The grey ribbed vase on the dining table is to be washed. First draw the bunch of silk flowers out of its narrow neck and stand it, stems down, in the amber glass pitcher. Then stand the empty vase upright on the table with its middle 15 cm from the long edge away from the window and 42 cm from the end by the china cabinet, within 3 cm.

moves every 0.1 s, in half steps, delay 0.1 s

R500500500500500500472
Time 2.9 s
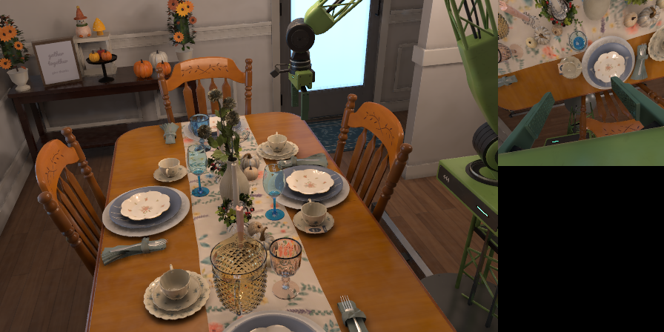C529 R533646596500600500482500598104e627516586

R490500502500498503500
R475500504500496506500
R449498506502490510500
R424498510504484517500
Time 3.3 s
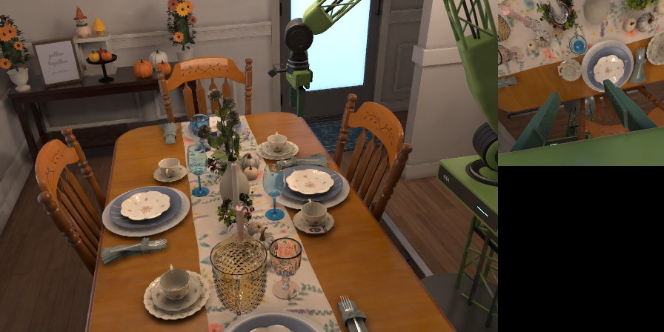C529 R528646597496600501478499598076e624517586

R404498514504482522500
R395498516504480522500
R389496516506478524500
R389496516507478525500
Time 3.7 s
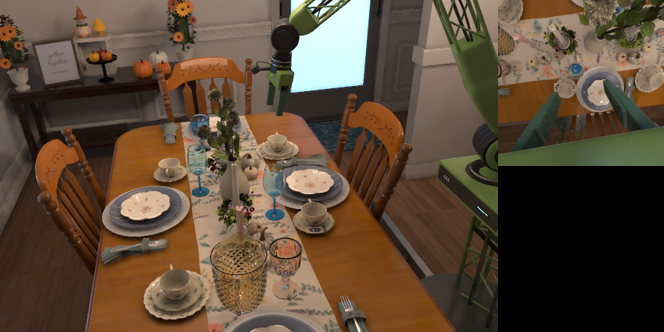C529 R503645601478598502463489592076e615521587

R395496516509480526500
R400496516508482524500
R416496513508486518500
R441498509506490514500
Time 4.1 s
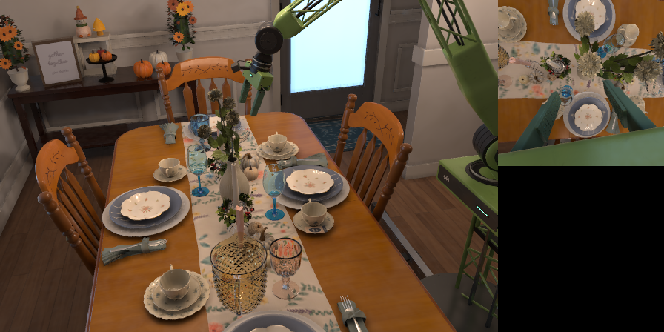C529 R484644604464593505455478586076e606526589

R466498505505494510500
hold
hold
hold
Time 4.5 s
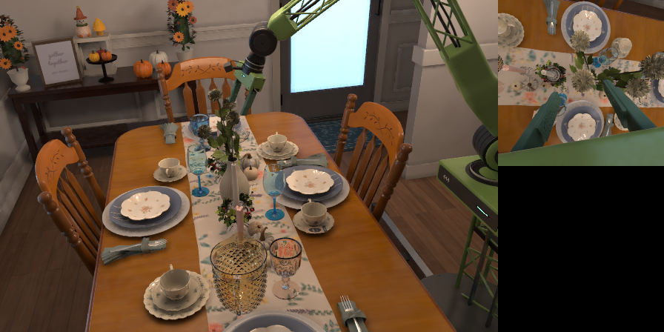C529 R481644604461592505454476585076e605527589

R500502500
R493512502
R487526502
R480538504
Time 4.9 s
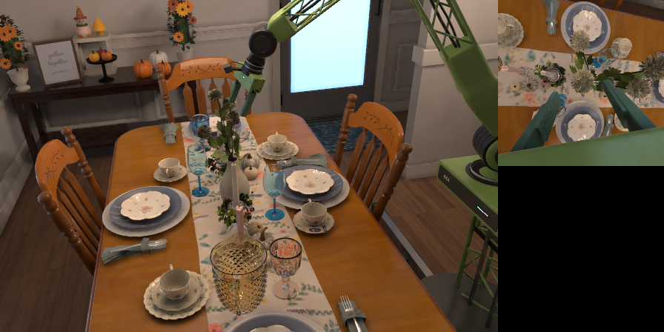C529 R480647604461592505454476585076e603529589

R479542503499498501500
R479540503
R485532502497500500466
R490518502
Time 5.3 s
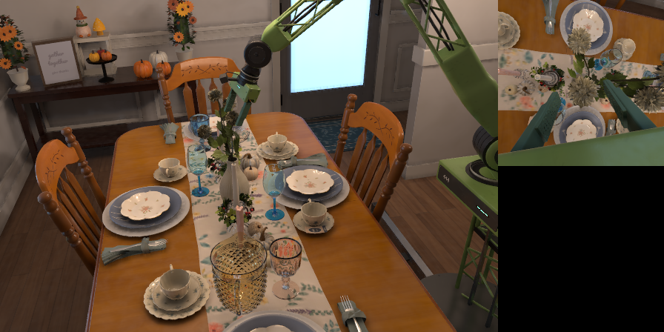C529 R476655605461592504453477585073e596533590

R496506502500500500500
hold
hold
hold
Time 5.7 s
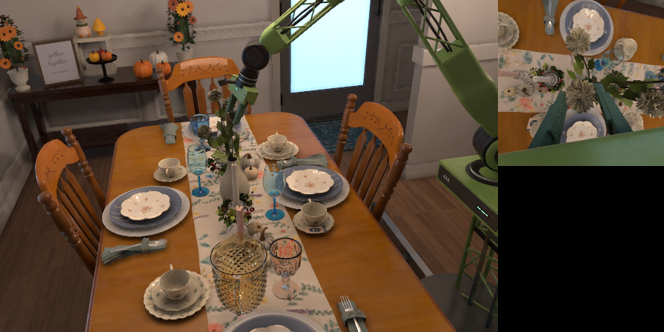C529 R475656605461592504453477585046e595534591

R500500500500500500494
R501498499501500501490
R504484496
R505464494
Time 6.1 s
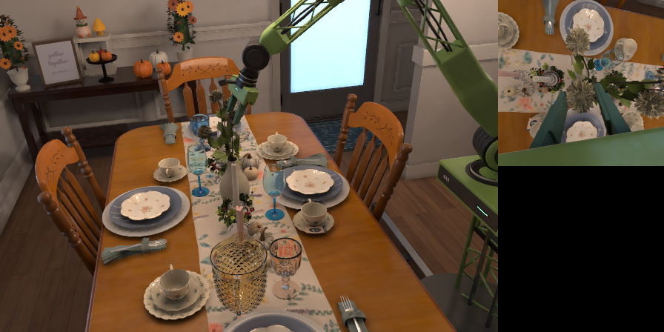C529 R475655605461592504453476585044e596533590

R504438496
R501418499500500500504
R501404499
R501404499500500500490
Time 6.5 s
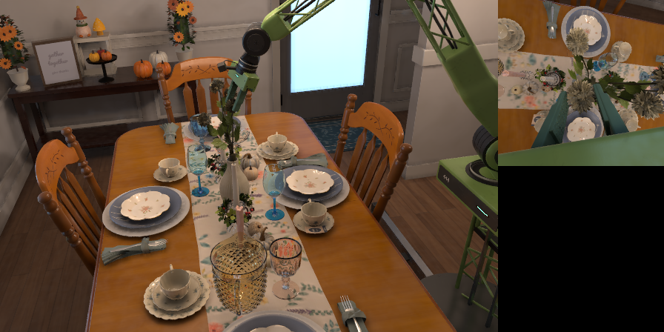C529 R476639604461592504453477585042e603528589

R500402497
R500402497501498501500
R500402497
R503402497501500501504
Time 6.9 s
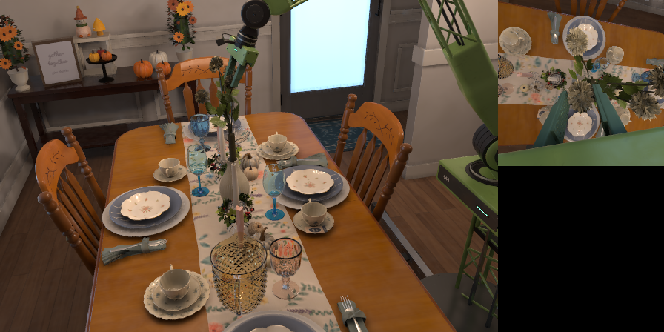C529 R476618603461592504453476585039e610524588

R501404499
R500402497500500500490
R499402499
R497404497
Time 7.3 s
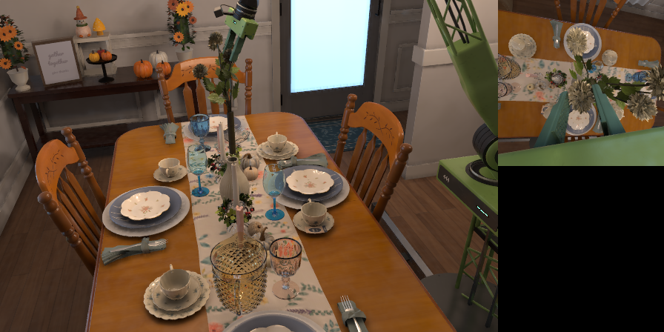C529 R477597603461592504453477585037e615522587

R498406485501498501500
R500412467501494501500
R501432442501492501504
R501456426501490501500
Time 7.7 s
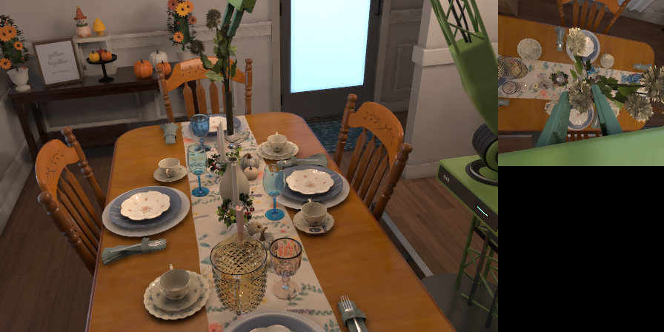C529 R476579596461592503450476583035e616521584

R500478433501492501500
R502492453500494500500
R499498477
hold
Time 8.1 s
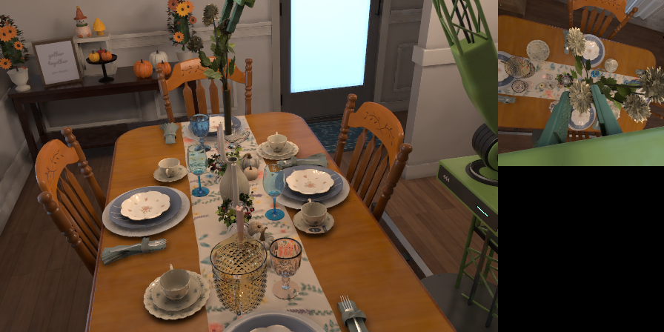C529 R476576585461592502446476581034e617520581

R500500500
hold
R500500497
R493500483499498499500
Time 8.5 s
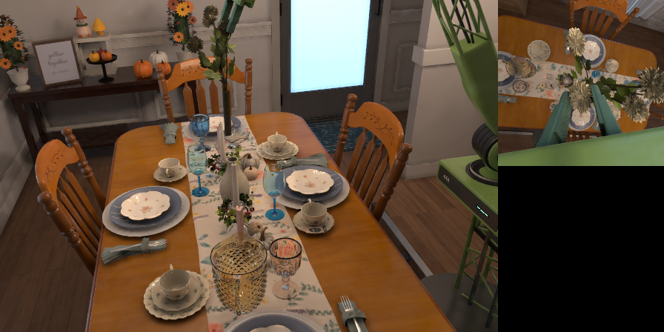C529 R476576585461592501446476581034e617520580

R488500465496498496500
R478504438493498493500
R468506415490498491500
R463512400487498488500
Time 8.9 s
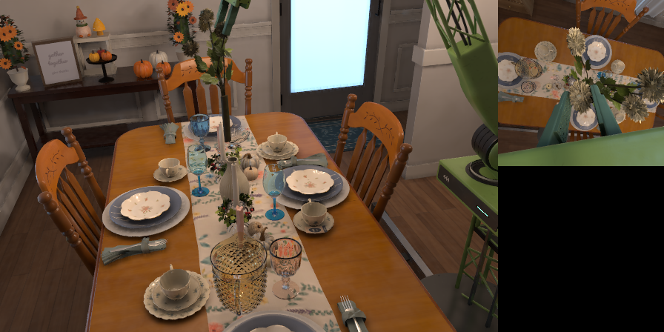C529 R472576573466594496444483581033e609524577

R461516396485498487500
R463518394485498487500
R464524396488498487500
R464532399488498487500
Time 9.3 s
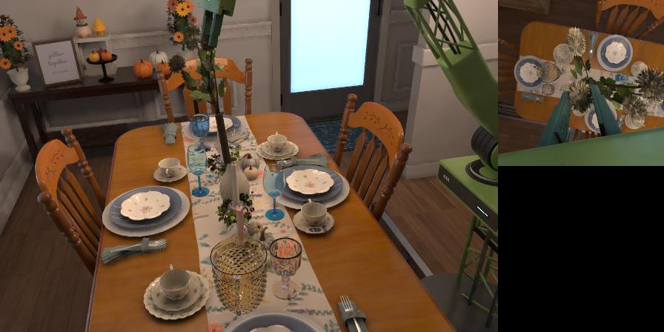C529 R464581551476596486442498582033e594535569

R464536399488500487500
R463542403489500485500
R466546403489500485500
R468548407491502484500
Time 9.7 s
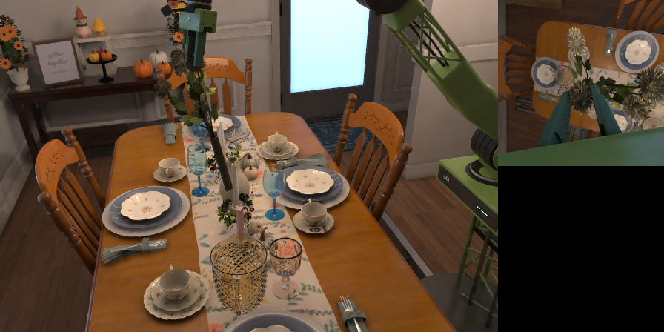C529 R456589529487596477443511581033e577549560

R469550408492502485500
R469562411492502485500
R477570421492502488500
R485584439495500490500
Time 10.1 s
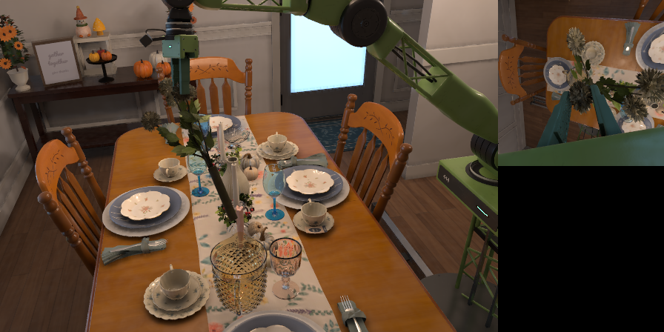C529 R450602511497596472446522581033e563566551

R493594456498500493500
R501602472498500496500
R508606485
R511604494
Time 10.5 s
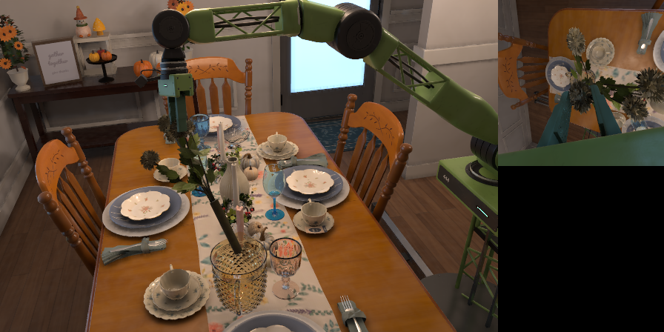C529 R450627503500595470447526581033e562568548

R511606494
R511606494500498500500
R510598495
R507578495
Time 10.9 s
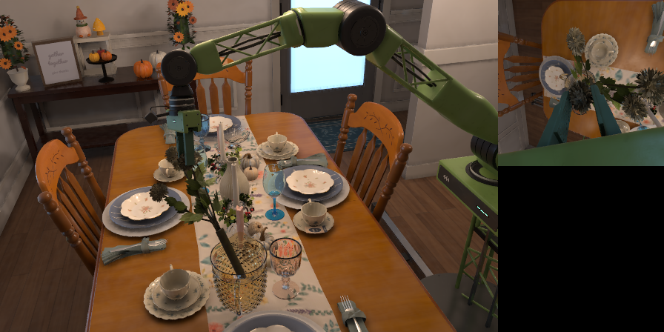C529 R452649502501595470446526580033e563567547

R505556497
R504538498
R504532498
R503530497
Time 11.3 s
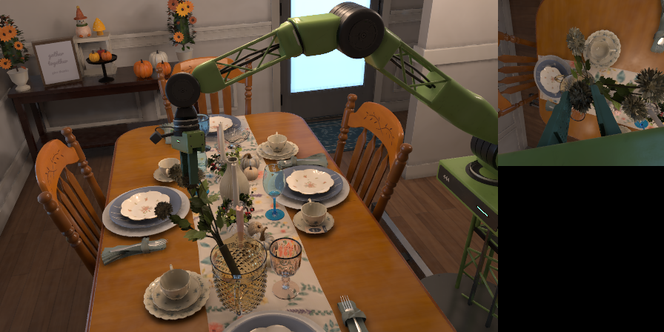C529 R453657501501595470446526580033e562569546

R504524498
R501516499
hold
R499500501501498501500
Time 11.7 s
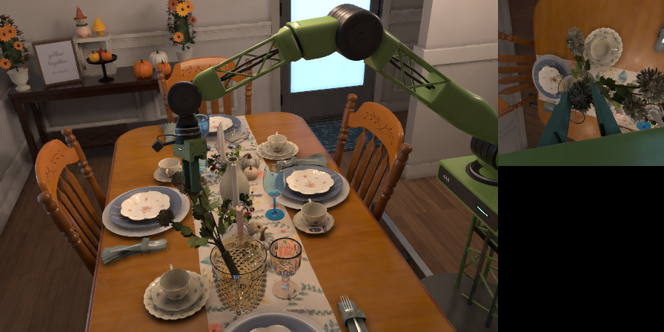C529 R453660501501595470446526580033e561570546

hold
hold
R500500500501500501540
R500500500501500501540
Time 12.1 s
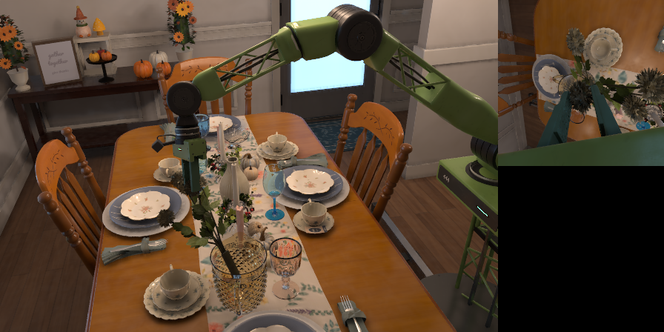C529 R453660501501595470446526580034e561570546

R500498500501500501540
R500498500500500500540
R500500500500500500529
hold
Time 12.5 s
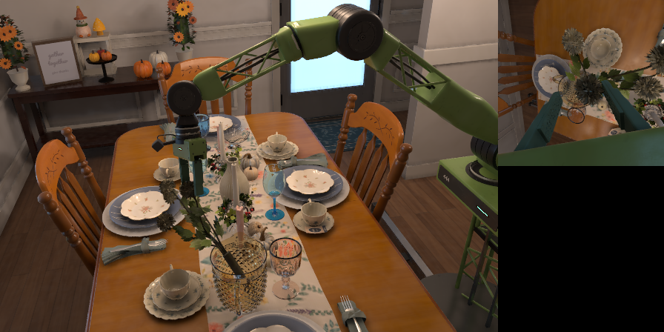C529 R453660501501595470446526580084e561570546

hold
hold
R499498501
R500484506
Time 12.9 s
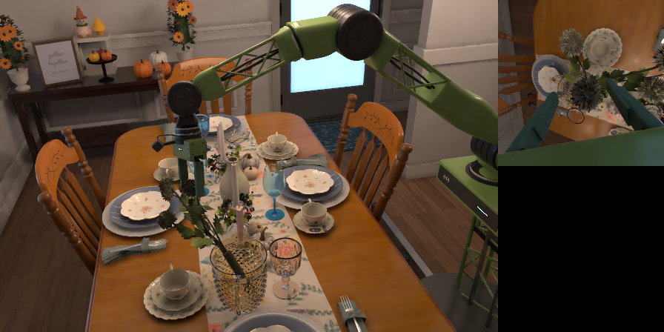C529 R453660501501595470445526580085e561570546

R501466511500502500500
R500438524500504500500
R501426541503506500490
R507444570504510498500
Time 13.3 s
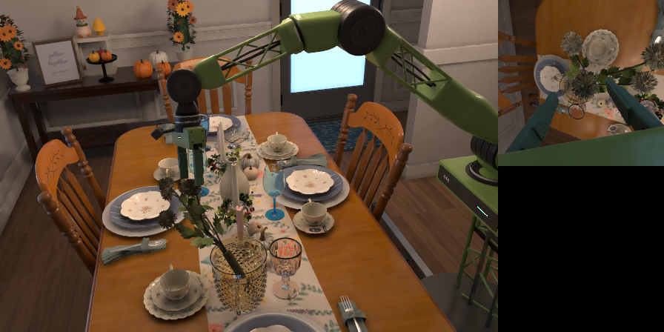C529 R453649506500596471448525581085e564565549

R511476593507516498500
R515504607510520498500
R519520608510520498500
R519528608510520498500
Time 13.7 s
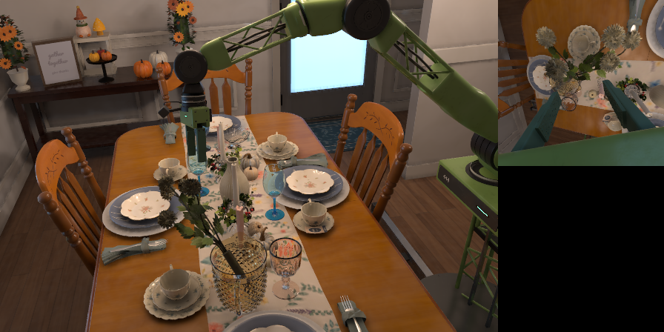C529 R457648531497597477461520590075e569558559

R518530609510522498500
R518528609510522498500
R520526609510522498500
R519528611511522499500
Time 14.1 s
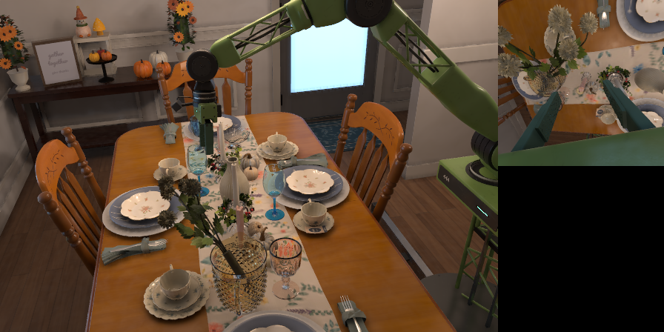C529 R461654551496599483474515596075e572553569

R519526608511522499500
R519526608510522498500
R518528609510522498500
R519530608511522497500
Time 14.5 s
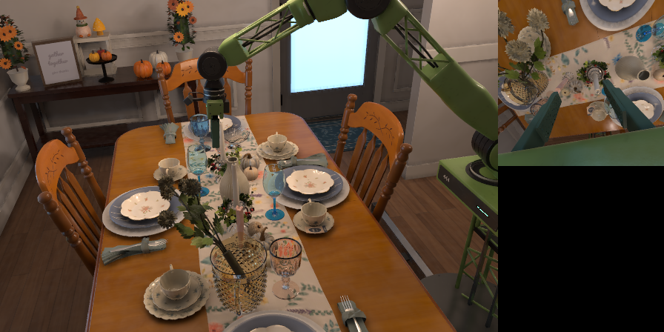C529 R465660574495599491491508599075e574551579

R520528606510520498500
R519538605508520497500
R519546602507520498500
R517558595507518498500
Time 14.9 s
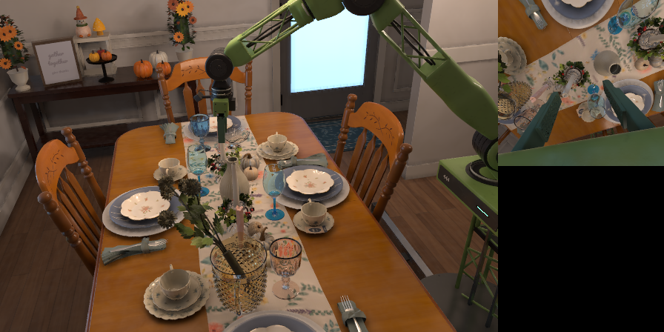C529 R469668597496600498506502600075e574551589

R516564587506516500500
R513572576504512498500
R512572564503508500500
R508560545500506500500
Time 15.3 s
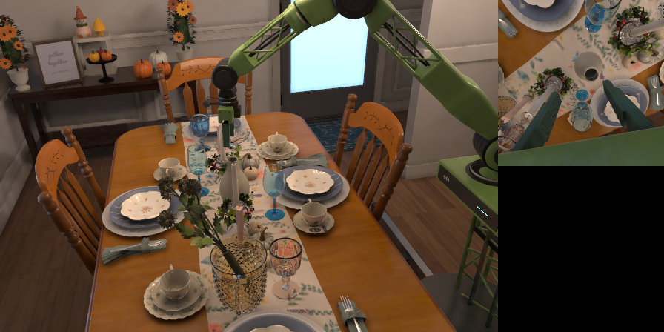C529 R473683614496600501515500599075e570556598

R506538529500504500500
R504518514
hold
hold
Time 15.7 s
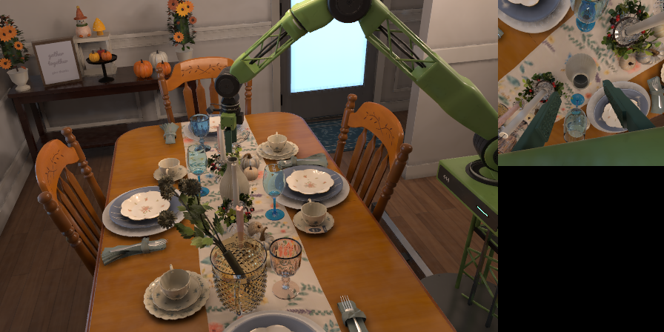C529 R473688618496600501517500599075e569558600

hold
R499514499500500500489
R499530499
R499544499
R500548500
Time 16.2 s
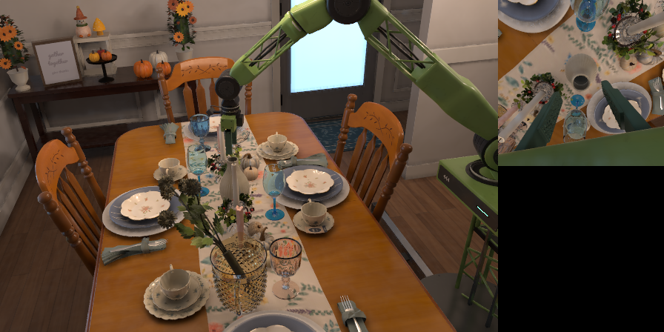C529 R473692617497600501517500599064e567561601

R499550499
R499552499500502500500
R499546499
R500534500500500500460
